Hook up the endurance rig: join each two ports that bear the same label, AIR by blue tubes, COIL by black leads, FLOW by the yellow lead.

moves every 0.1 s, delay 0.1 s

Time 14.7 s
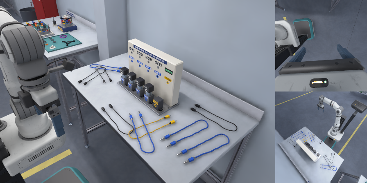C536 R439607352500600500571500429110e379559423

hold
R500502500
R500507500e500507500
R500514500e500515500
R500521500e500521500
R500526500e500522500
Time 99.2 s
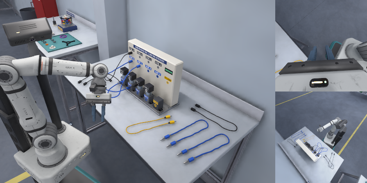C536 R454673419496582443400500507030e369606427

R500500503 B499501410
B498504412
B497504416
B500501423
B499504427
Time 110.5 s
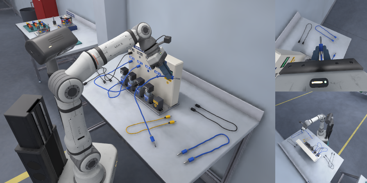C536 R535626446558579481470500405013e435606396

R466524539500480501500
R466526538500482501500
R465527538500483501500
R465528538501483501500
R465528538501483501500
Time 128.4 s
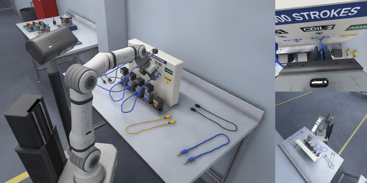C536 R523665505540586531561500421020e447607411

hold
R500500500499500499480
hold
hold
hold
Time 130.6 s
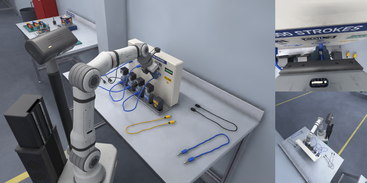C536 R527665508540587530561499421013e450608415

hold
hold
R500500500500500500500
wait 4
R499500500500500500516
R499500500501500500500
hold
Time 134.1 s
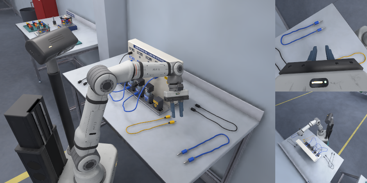C536 R550677430503586450400500494029e469612415

R513512466500530500500
R513512467500530500500
R512511467500531500500
R512512467500531500500
R513512467500530500500
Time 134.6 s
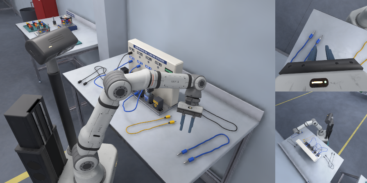C536 R557684413476586456412500548029e485618411

R513511468500530500500
R513510472499528499500
R511509475499524499500
R508507481500518500500
R506505487500512500500
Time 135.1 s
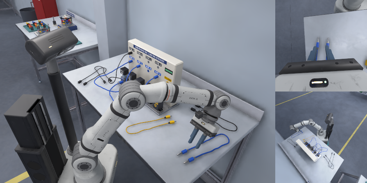C536 R563689398458587472446501584029e497625404

R502503493500506500500
R499502498
hold
hold
hold
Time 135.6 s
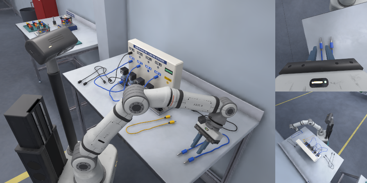C536 R564691395456587476453500588029e498625403

hold
R498510498500501500500
R497521497
R496525497
R497522498500501500500
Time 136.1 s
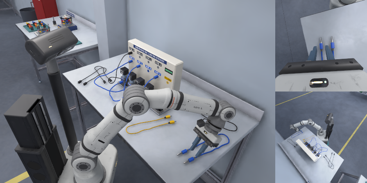C536 R563696394456587476453500588029e498626403

R497518498
R498514498
R498511499
R498510499
hold
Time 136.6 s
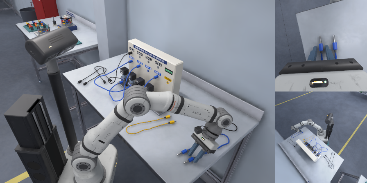C536 R562705394456587477454500589029e499626402

R499502500
R500500500500500500471
hold
hold
hold
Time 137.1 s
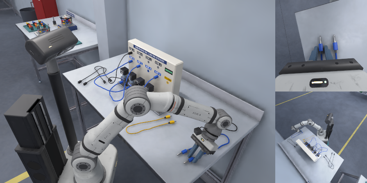C536 R562706393456587477454500589014e499626402

hold
hold
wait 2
R500491499500498500500
R500480499500495500500
R499468501500489500500
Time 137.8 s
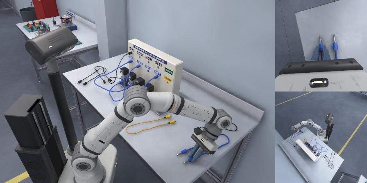C536 R562705393456586476453500588013e499626402

R498462503500483500500
R497463505500478500500
R496469506500476500500
R496474507500475500500
R496476507500474500500
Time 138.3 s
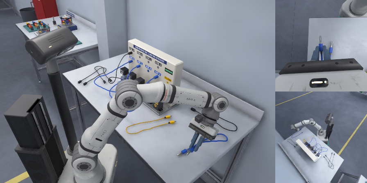C536 R561686395467587463425500566013e488619406

R495477508500474500500
R495477509500474500500
R495477511500474500500
R495478512500474500500
R494478512500474500500
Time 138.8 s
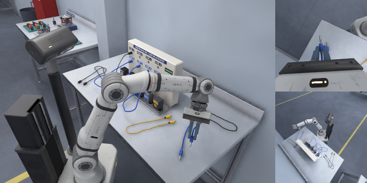C536 R559675399486587452404500529013e477614407

R494478513500474500500
R493479514500475500500
R493480515500475500500
R492480516500474501500
R492480518501474501500
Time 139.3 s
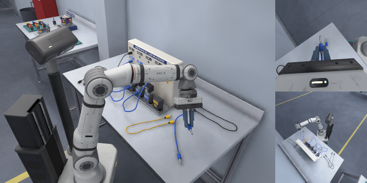C536 R555663407511586451402500478013e459608406

R491481519501474500500
R490482520500475500500
R488482522500475500500
R488483524501474500500
R486484525501474500500
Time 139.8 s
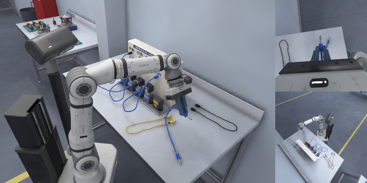C536 R551654417530586460420500440013e447606403

R485485527500475500500
R484487530500475500500
R482488531500475500500
R482489530500477501500
R484492527500481501500
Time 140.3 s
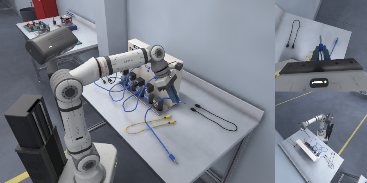C536 R541646433546586479459500409013e434606397

R488495521501486501500
R491497514501491500500
R495498507
R499500502500498500500
R500500500
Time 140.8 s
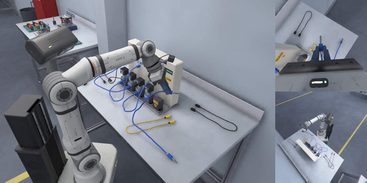C536 R536644441549586489477500403013e432606395

hold
hold
hold
hold
hold
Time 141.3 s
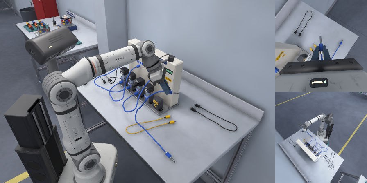C536 R536644441549586489478500403013e432606395

hold
hold
hold
hold
hold
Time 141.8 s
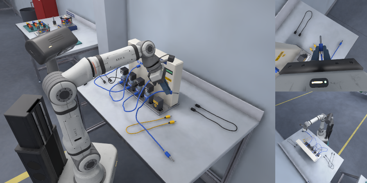C536 R536644441549586489478500403013e432606395

hold
hold
hold
hold
R494499506500498500500
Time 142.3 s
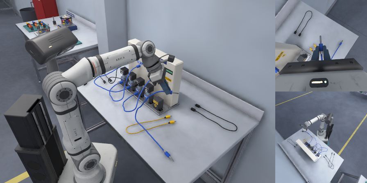C536 R536644441549586489478500403013e432606395

R487497514500494500500
R478496524500490500500
R472497532500487501500
R468500539500485501500
R466503543500484501500
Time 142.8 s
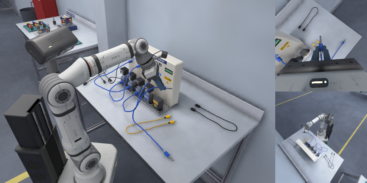C536 R528643450550586495490500401013e430606392

R466506544500483500500
R467509544501483500500
R468511545501483501500
R469513546501483501500
R471514546500483501500
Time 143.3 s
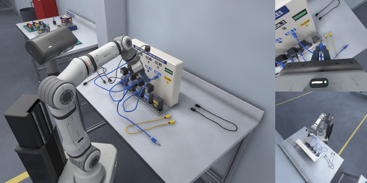C536 R511646473549586509519500402013e432606389

R472516543500484501500
R476522538500485501500
R480531530501487500500
R486541520501489500500
R491548511500491500500
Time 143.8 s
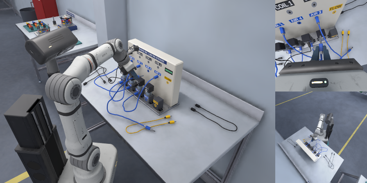C536 R497657493545587522545500411013e436606394

R495553505500493501500
R497554501500495501500
R498554499500496500500
R500551498500496500500
R505542493500495500500
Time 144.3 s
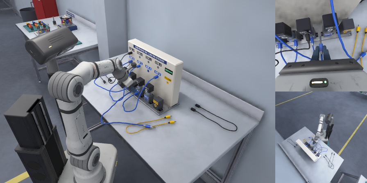C536 R494687496541587528556500417013e438606398

R511531488500496500500
R516517484500497500500
R517507484500498500500
R513501488
R508500494
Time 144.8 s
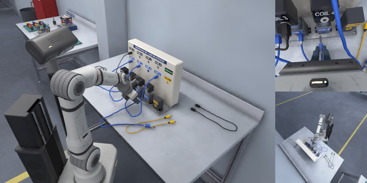C536 R500698491540587530561500421013e438606399

hold
R502500500
R501500500
hold
hold
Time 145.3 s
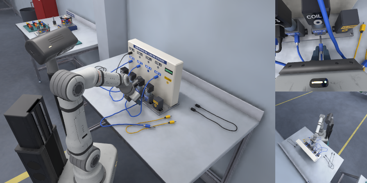C536 R502698489540587530561500421013e438606399

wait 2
R501499501
R502499502
R503499503
R504500503
R504500504
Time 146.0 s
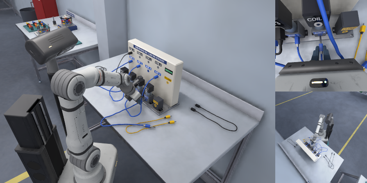C536 R504698490540587530561500421013e439606400

R503500503
hold
hold
R504500503
R507500506
R510500508
